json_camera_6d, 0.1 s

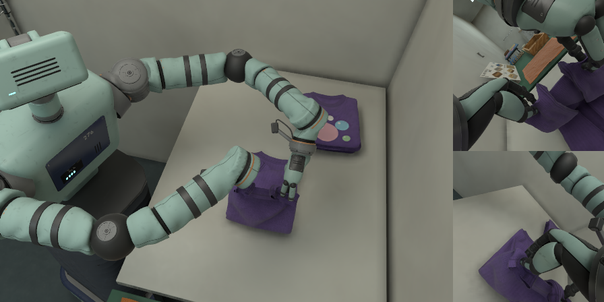R 38 78 1006, -2 66 75, 28 -72 64, 1, tips 12 35 103, 13 49 105, 4 48 105. L 156 106 984, -3 70 71, 24 -69 68, 0, tips 14 -34 104, 21 -46 105, 3 -46 105. Base. Camera 1018, 0 -62 -79
{"right": {"position": [0.038, 0.078, 1.006], "rotation": [-0.960, -0.224, 0.170, 0.280, -0.715, 0.640], "gripper": 0.001, "thumb": [0.012, 0.035, 0.103], "index": [0.013, 0.049, 0.105], "middle": [0.004, 0.048, 0.105]}, "left": {"position": [0.156, 0.106, 0.984], "rotation": [-0.969, -0.195, 0.151, 0.245, -0.687, 0.684], "gripper": 0.000, "thumb": [0.014, -0.034, 0.104], "index": [0.021, -0.046, 0.105], "middle": [0.003, -0.046, 0.105]}, "base": [0.000, 0.000, 0.000]}

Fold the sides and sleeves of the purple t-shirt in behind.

{"right": {"position": [0.038, 0.079, 1.005], "rotation": [-0.960, -0.224, 0.171, 0.281, -0.715, 0.640], "gripper": 0.000, "thumb": [0.016, 0.057, 0.091], "index": [0.016, 0.031, 0.097], "middle": [0.004, 0.040, 0.101]}, "left": {"position": [0.154, 0.108, 0.982], "rotation": [-0.969, -0.195, 0.152, 0.245, -0.687, 0.684], "gripper": 0.000, "thumb": [0.016, -0.059, 0.091], "index": [0.016, -0.030, 0.097], "middle": [0.004, -0.038, 0.101]}, "base": [0.000, 0.000, -0.001]}
